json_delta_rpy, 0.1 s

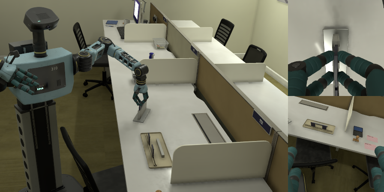R 401 -182 1258, 36 74 -57, 93 -33 16, 112, tips 19 -66 131, 19 66 131, -19 66 131, -19 -66 131. L 191 565 873, -2 3 -100, -83 -56 0, 1, tips 19 8 130, 19 -9 131, -19 -9 131, -19 8 131. Base. Camera 1592 -606 1790, -69 59 -43, 64 77 4

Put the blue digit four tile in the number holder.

{"left": {"position": {"x": -0.4, "y": 0.6, "z": -7.7}, "grip": 0.00}}
